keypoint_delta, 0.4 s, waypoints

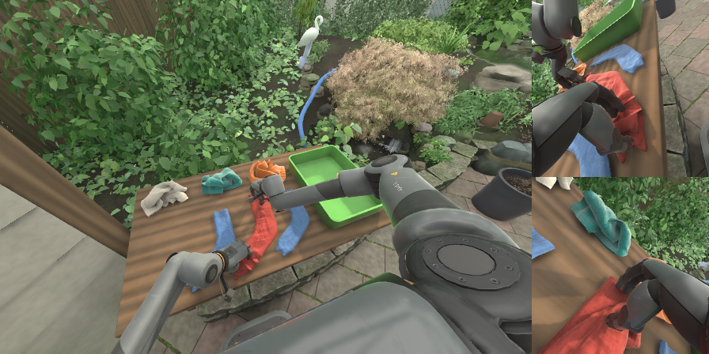R -37 684 498, 0 100 -1, -46 1 89, 47, tips 17 15 123, 26 78 125, 6 78 125, -15 79 121. L -91 682 207, -1 100 0, -59 0 -81, 47, tips 17 -15 123, 26 -79 124, 6 -78 124, -15 -79 121. Base. Camera 706, 0 73 68, 100 0 0

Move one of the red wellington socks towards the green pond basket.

R509457505497500503503500496t500500500i500500500m500500500r500500500 L494456498497500497502500504t500500500i500500500m500500500r500500500 B500500500
